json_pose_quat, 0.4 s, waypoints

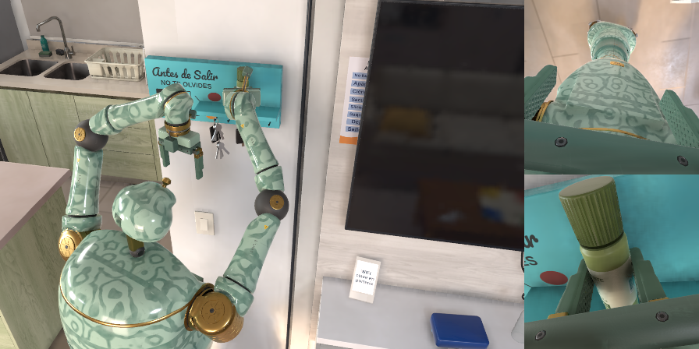R 597 56 813, 84 51 -20, 52 -85 1, 38. L 280 56 692, 0 0 -100, 0 -100 0, 110. Camera -525 -694 1404, 71 43 -56, 52 -85 1
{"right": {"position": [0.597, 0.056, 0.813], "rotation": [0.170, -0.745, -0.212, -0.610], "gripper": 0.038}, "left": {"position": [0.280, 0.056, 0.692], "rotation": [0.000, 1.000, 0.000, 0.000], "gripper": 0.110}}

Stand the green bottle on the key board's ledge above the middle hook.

{"right": {"rotation": [0.170, -0.744, -0.212, -0.610], "gripper": 0.068}}
